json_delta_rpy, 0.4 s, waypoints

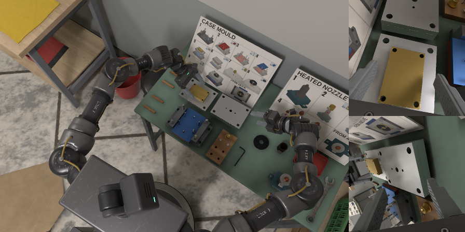R 664 -238 109, 6 76 -64, -5 -64 -77, 60. L 677 75 71, -7 -70 -71, -100 9 1, 84. Base. Camera 82 -179 1347, 30 20 -93, 51 -86 -2

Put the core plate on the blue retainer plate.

{"right": {"position": {"x": 0.0, "y": -0.1, "z": -0.1}}, "left": {"position": {"x": 0.2, "y": -8.5, "z": -26.1}, "rotation": {"roll": 0.1, "pitch": 0.0, "yaw": 0.1}}}
